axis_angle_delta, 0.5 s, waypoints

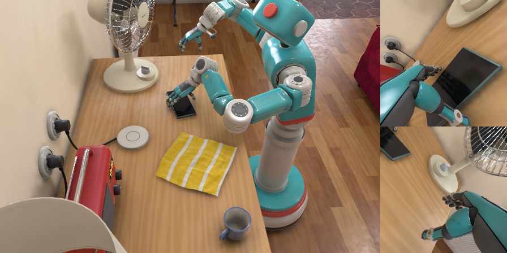R 391 -160 829, 3 0 -100, 100 8 3, 60, tips 10 -4 82, 14 66 83, 3 65 82, -8 66 80, -18 66 69. L 442 59 761, 4 -5 -100, -97 -24 -3, 63, tips 10 17 77, 14 -76 79, 3 -79 77, -8 -80 75, -19 -77 61. Camera 466 927 1507, -5 -70 -71, -100 6 0

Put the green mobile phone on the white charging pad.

right gripper: 5.9; thumb: 0.0 -0.1 0.0; index: 0.0 -0.1 0.0; middle: 0.0 0.0 0.0; ring: 0.0 0.0 0.0; little: 0.0 0.1 0.0
left position: 0.0 0.0 -0.9; rotation: -0.45 -0.82 -0.35 0.1; thumb: 0.0 0.0 0.0; index: 0.0 -0.3 -0.3; middle: 0.0 0.0 0.0; ring: 0.0 0.0 0.0; little: 0.0 0.0 0.0
